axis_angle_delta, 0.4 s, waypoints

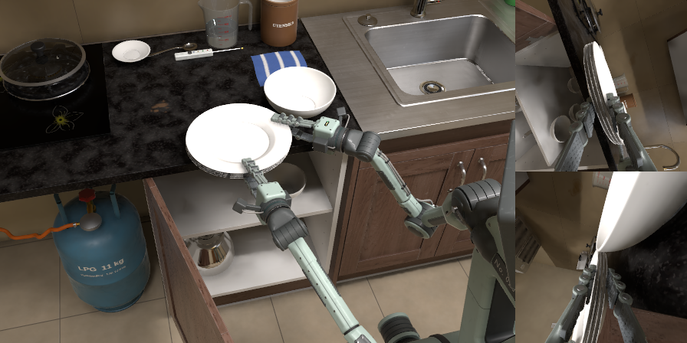R 428 -620 956, 74 -66 -10, -12 2 -99, 20. L 547 -470 956, 14 -98 -15, -11 -16 98, 23. Camera 760 478 1952, -17 -68 -72, -97 24 1

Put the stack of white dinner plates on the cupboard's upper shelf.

right position: 3.2 5.1 3.9; rotation: -0.05 -0.23 0.97 12.8; gripper: 0.0
left position: -0.6 7.5 3.9; rotation: -0.12 -0.28 0.95 12.9; gripper: 0.0
